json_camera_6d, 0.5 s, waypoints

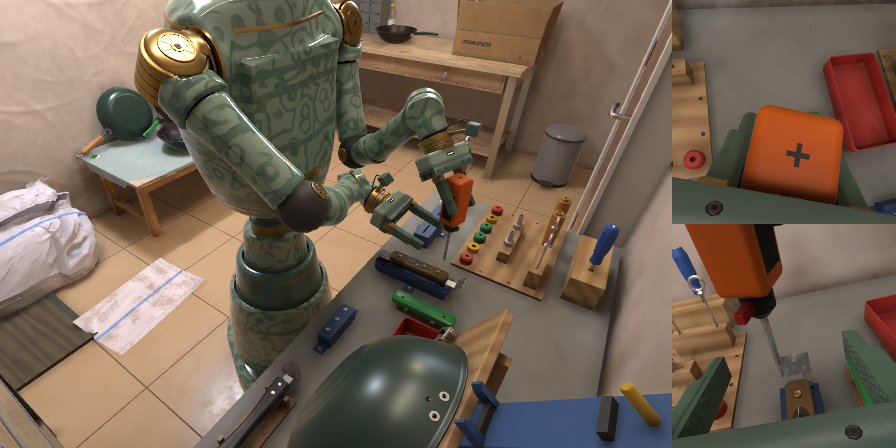R 207 20 886, 79 53 -30, -57 47 -67, 90. L 259 -40 809, 37 93 3, -82 34 -46, 42. Base. Camera 700, 0 -80 -60
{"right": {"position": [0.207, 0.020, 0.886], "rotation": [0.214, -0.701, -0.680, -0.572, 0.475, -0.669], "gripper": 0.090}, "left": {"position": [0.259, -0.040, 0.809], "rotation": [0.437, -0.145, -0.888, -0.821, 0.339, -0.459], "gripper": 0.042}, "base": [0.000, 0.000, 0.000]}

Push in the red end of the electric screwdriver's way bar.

{"right": {"position": [0.210, 0.022, 0.880], "rotation": [0.215, -0.729, -0.650, -0.438, 0.523, -0.731], "gripper": 0.090}, "left": {"position": [0.260, -0.040, 0.808], "rotation": [0.437, -0.144, -0.888, -0.821, 0.340, -0.459], "gripper": 0.032}, "base": [0.000, 0.000, 0.000]}
